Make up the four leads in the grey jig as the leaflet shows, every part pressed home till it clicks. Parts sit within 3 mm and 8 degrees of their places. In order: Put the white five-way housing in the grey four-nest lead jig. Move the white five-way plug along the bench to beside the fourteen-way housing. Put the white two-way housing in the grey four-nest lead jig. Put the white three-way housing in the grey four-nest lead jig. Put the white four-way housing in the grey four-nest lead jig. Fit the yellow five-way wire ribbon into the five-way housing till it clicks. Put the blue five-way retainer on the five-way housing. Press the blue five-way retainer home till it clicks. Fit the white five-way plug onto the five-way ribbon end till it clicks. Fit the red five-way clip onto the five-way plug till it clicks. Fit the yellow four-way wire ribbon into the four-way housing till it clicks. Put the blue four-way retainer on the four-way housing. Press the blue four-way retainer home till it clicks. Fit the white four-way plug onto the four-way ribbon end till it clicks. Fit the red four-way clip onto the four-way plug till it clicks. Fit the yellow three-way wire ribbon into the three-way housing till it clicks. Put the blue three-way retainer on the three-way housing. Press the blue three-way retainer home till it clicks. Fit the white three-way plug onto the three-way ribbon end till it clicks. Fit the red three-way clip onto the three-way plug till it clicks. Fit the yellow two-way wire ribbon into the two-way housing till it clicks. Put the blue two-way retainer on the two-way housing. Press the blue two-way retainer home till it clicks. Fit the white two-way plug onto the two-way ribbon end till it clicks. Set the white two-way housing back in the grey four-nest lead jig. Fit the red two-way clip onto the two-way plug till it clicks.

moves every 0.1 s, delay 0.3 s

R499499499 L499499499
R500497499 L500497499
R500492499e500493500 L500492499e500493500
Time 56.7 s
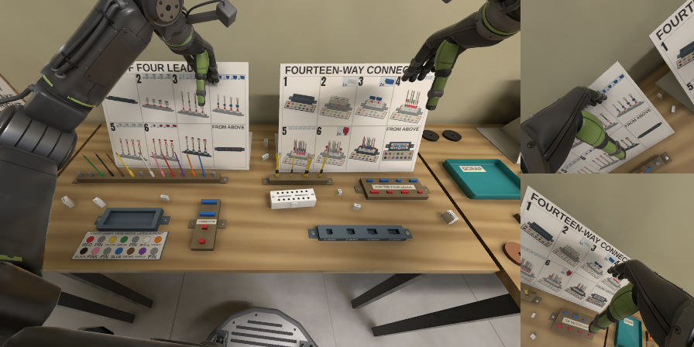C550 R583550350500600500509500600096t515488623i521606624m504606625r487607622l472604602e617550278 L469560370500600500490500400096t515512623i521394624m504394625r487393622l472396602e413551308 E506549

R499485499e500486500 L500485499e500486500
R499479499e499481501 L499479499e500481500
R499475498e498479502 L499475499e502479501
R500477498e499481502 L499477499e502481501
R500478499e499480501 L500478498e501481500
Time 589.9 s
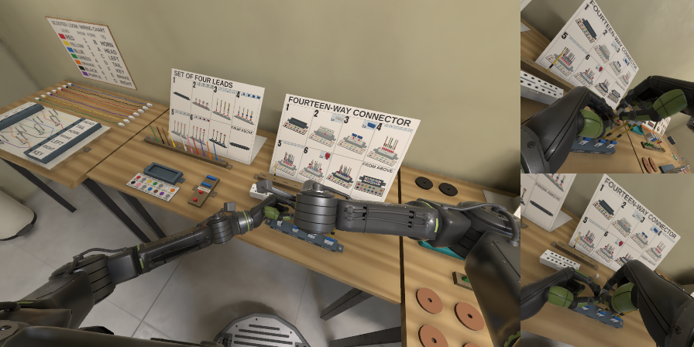C548 R525620327494599511544493590000t515539624i516556625m507545563r490543556l478541551e593583290 L525629329596506472472501404000t515460624i523448625m506448625r490457556l478458551e410613279 E506549

R501504498501500502500t504524489i505476488
R501505498501500503500t504525489i505475488
R501505498501500504500
R501505498501500503500
R501505498500500502500
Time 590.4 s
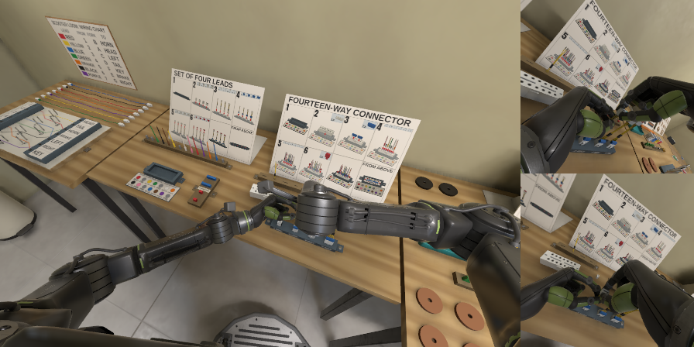C548 R525620327492599512544493590000t515540623i516556625m507545563r490543556l478541551e594583290 L525629329596506472472501404000t515460624i524448625m506448625r490457556l478458551e410613279 E506549

hold
R500504498
hold
hold
R501505498500500500500
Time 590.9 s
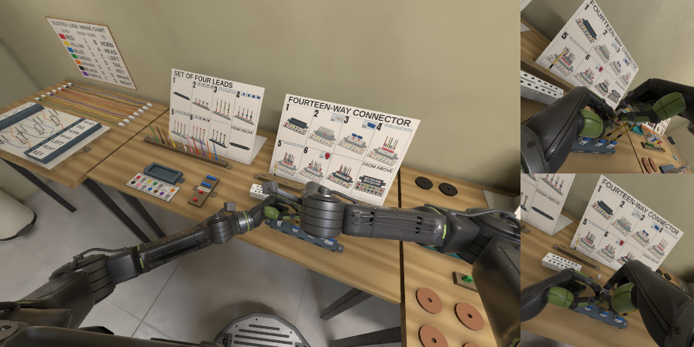C548 R525621327488598514544493589000t515540623i516556625m507545563r490543556l478541551e596584288 L525629329596506472472501404000t515460624i524448625m506448625r490457556l478458551e410613279 E506549

R501507498500500501500
R501507498500500501500
R501507498500500501500
R500506498
Lt504486495i497507497
hold
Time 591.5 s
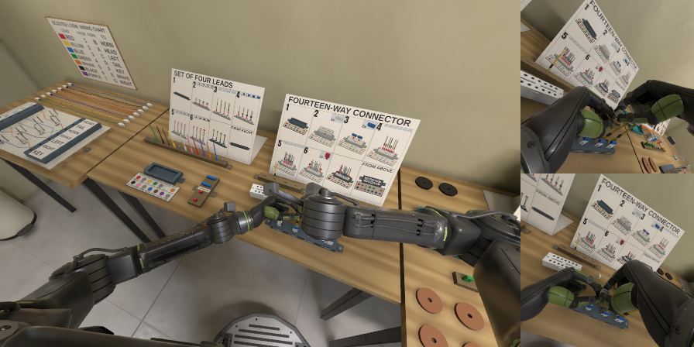C548 R526621327486598514544493589000t515540624i516556625m507545563r490543556l478541551e597585287 L525629329596506472472501404000t514460624i524448625m506448625r490457556l478458551e410613279 E506549

hold
R500503498
R501500499
R500499499499500499500
R500498499
R500498499499500499500
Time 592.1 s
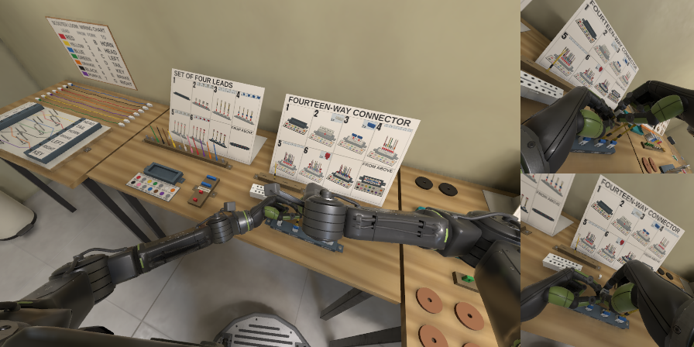C548 R526621327486598515544493589000t515540623i516556625m507545563r490543556l478541551e597585287 L525629329596506472472501404000t515460624i522448625m506448625r490457556l478458551e410613280 E506549

hold
hold
Lt501486495i500506497m500506497
hold
hold
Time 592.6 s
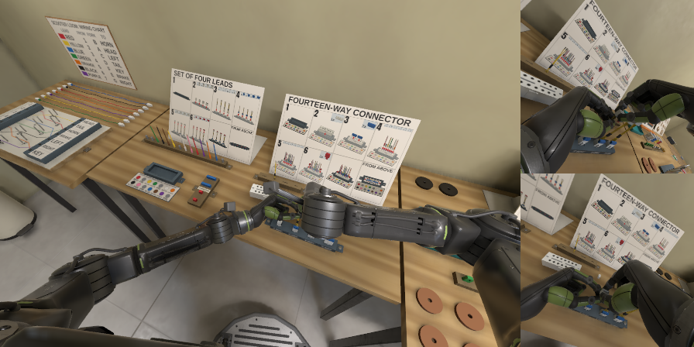C548 R526621326487598513544494589000t515540624i516556625m507545563r490543556l478541551e596584287 L525629328596506472472501404000t516460624i522448625m506448625r490457556l478458551e410613279 E506549

Rt503522490i505476489m500500499
Rt503519492i504480491
Rt502517494i503482493
Rt502515495i503484494
Rt502514495i503485494
Rt502513495i503486494
Rt502512496i502486495
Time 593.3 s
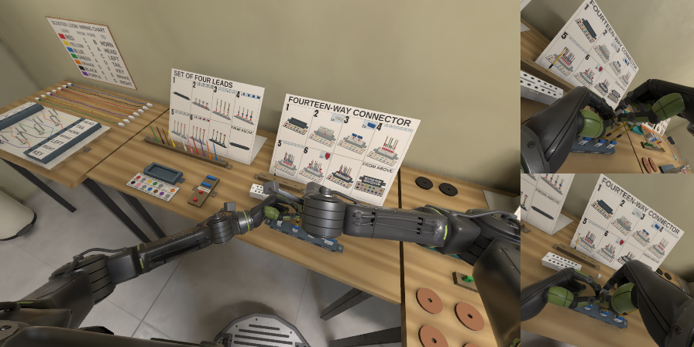C548 R526621326487598513544494589000t515539624i516556626m507545562r490543556l478541551e596584287 L525629329596506472472501404000t516460624i524448625m507448625r490457556l478458551e410613279 E506549

Ri501487495
Rt501511496
Rt502510496i502489496 Lt500488495i498506498m499505497
R499499499499500500500t501508497i501491497 L499498499499500499500t500490497i499504499m499504498
R498498499498500499500t501507498i501492498 L498498499498500499500t500492497m499503498
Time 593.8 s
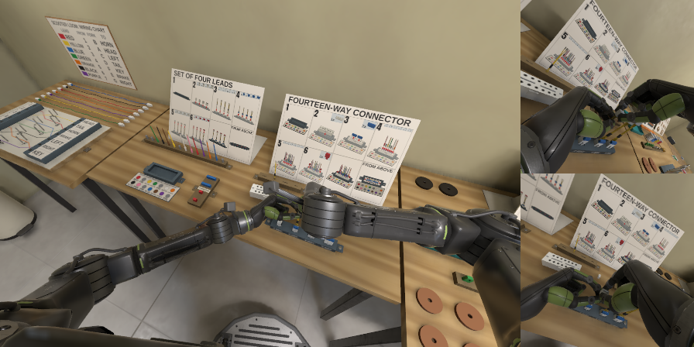C548 R526621326487598513544494589000t515539624i516557626m507545562r490543556l478541551e597584287 L525629329596506472472501404000t516460624i524448625m507448625r490457556l478458551e410613279 E506549

R498498499498500499500t501506499i501493498m500500501 L498498499498500499500t501493498i499503499
R498498499t501505499i501493498m500499502r500500501 L499498498498500500500t501494498m499503499l500500501
R499499499499500500500i501494498m500499503r500499501l501500501 Li499502499r500500501
Rt501505498r500499502 Lt501495498m500503499r500501502l501501502
Ri501495498m500500502l501499502 L500499499
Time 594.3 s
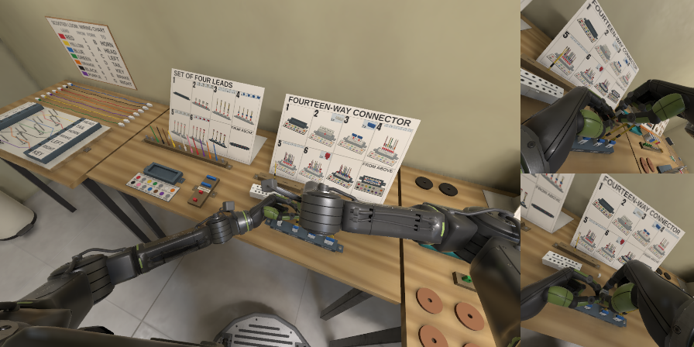C548 R525620326488599511544496590000t515538624i516557626m507545563r490543556l478541551e595584288 L524629328596504472472499404000t515460624i523448625m507447625r490457556l478458551e410613279 E506549

Rr500500502 Lt500495499r500501502l501501502
Rm500500502 Lt500495499
Rt500504499l500500501 Lm499502499
Li500502500l500500501
Lr500500501
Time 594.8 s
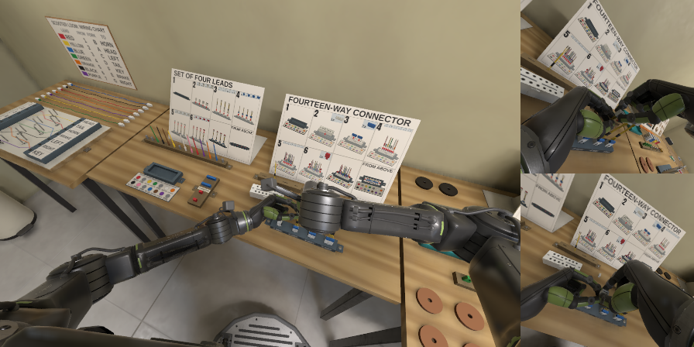C548 R525620326488599510544496590000t515538624i516557625m507544566r490542559l479540553e595584288 L524629328596504472472498404000t515460624i523447625m507447625r490459559l479459553e409612279 E506549

hold
hold
R499499499
Rt500502499i500498499e500497502 Lt500498499i500501499m500501499
Rt501500500i500499500 Lt501500500i500499500m500500501
Rt500498500i500502500 Lt500502500i500497500m500498500
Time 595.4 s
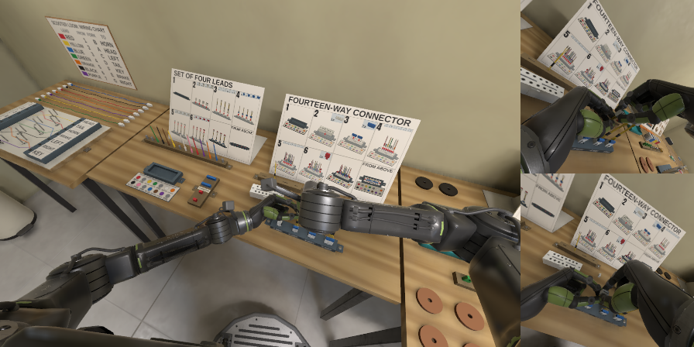C548 R525620326488599510544496590000t515538624i516557625m507544567r490542560l478541554e595584288 L524629328596504472472498404000t515460624i524447626m506447626r490459560l478460554e409612279 E506549

Rt500496500i500504500 Lt500504500i500496500m500496500
Lt500507500i500493500m500493499r500500501l500500501
Rm500500501r500500501l500500501 Lt500504500m500495500r500500502l500500502
Rm500499503r500500502l500499502 Lr500500503
Rt500499500m500499505l501498503 Li500499500l500500502
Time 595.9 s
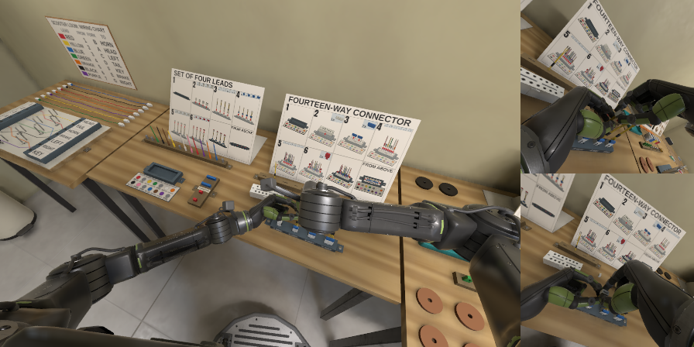C548 R525620326488599510544496590001t515535624i516559625m507544567r490542560l478541554e595583289 L524629328596504472472498404003t515463624i524445626m506445626r490459560l478460554e409612279 E506549

Rr500500502l501499503 Lr500500502
Rr500500502 Lr500500502l500500502
Rm499500502r500500502l500500502
Rr500500502 Lr500501501
Lr500501501l501501501
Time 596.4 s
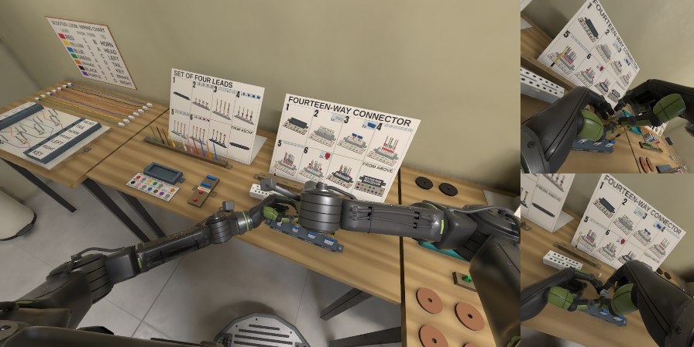C548 R525620326488599510544496590004t515533624i516561625m507543572r490542563l479539558e595583289 L524629328596504472472498404012t515467624i524440626m506440626r490459564l478460558e409612279 E506549

R500497499i499500500r500499501
R501492499
R501489499501500500500r500499501
R500489499
R500492499r500499501
hold
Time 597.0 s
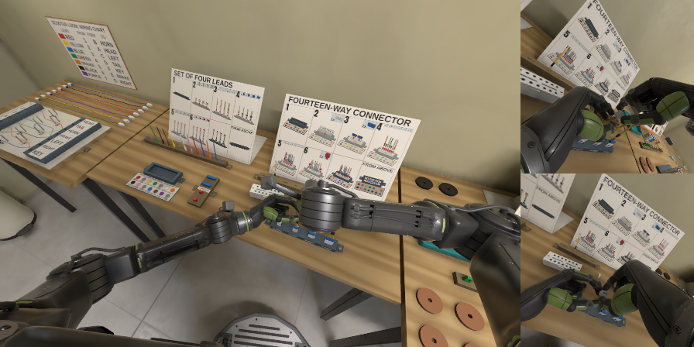C548 R525618326488599510544496590005t515533624i515562626m506543574r490541565l478539559e595583289 L524629328596504472472498404012t515467625i524440626m506440626r490460566l479461559e409612279 E506549

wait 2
Rt501498501i500502501
Rt500489502i499513502
Rt500474502i499528501
Rt500464499i499535498
Rt501467497i501529496
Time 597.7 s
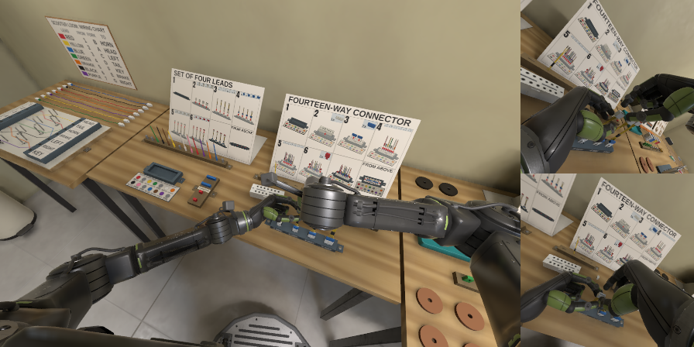C548 R525616326488599511544495590010t515529625i515566627m506543574r490540566l478539559e595582290 L524629328596504472472498404012t515467625i524440626m506440626r490460566l479461559e409612279 E506549

Ri501517497
Rt500491498
hold
hold
hold
